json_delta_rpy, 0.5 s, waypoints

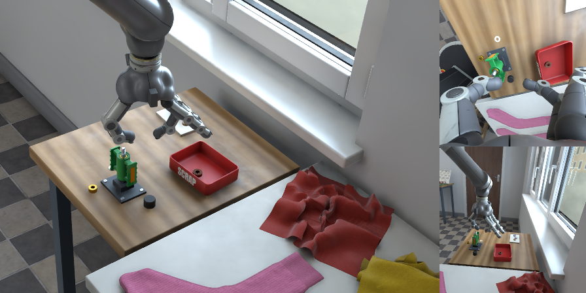R 542 -147 128, 1 0 -100, 71 -71 1, 38, tips 0 -32 158, 30 121 161, 0 30 160, -30 125 157. Base. Camera -487 -713 1007, 74 29 -60, 42 -91 8

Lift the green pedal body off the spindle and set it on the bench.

{"arm": {"position": {"x": -28.9, "y": 30.4, "z": -32.0}, "rotation": {"roll": 0.3, "pitch": 0.4, "yaw": 18.9}, "thumb": {"thumb_x": 0.0, "thumb_y": 0.1, "thumb_z": 0.1}, "index": {"index_x": 0.0, "index_y": 5.0, "index_z": -4.0}, "middle": {"middle_x": 0.0, "middle_y": 0.1, "middle_z": -0.1}, "ring": {"ring_x": 0.0, "ring_y": -0.2, "ring_z": 0.2}}}
